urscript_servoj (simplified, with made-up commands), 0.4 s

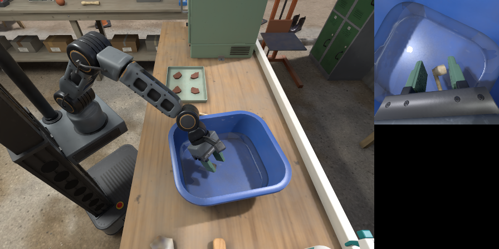R joints 68 34 88 147 -22 46, 257 -594 95, 4 -65 -76, -100 -5 0, 42. Torso joints 444. Camera -27 -747 677, 45 45 -77, 71 -71 -1
servoj([1.1881, 0.5956, 1.5381, 2.5605, -0.3899, 0.8062])
rq_move(140)
set_torso([0.444])

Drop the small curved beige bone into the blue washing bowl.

servoj([1.1436, 0.4436, 1.5696, 2.6566, -0.5041, 0.7142])
rq_move(105)
